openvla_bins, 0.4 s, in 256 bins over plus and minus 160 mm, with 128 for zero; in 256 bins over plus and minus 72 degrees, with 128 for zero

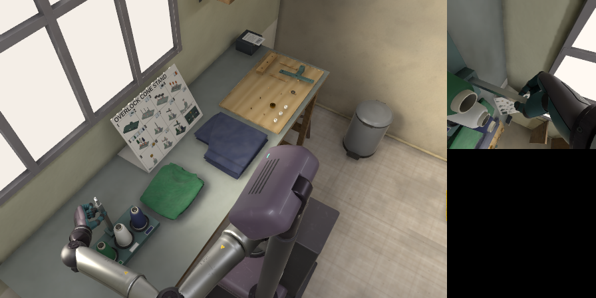R -436 224 1298, 49 -26 83, -84 -40 37, 3, tips 16 34 124, 16 60 125, 6 45 63, -10 43 56, -22 42 51. Base. Camera 1363, 1 -61 -79

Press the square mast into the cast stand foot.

128 133 133 128 128 128 0 128 128 128 128 128 128 128 128 128 128 128 128 128 128 128 128 128 128
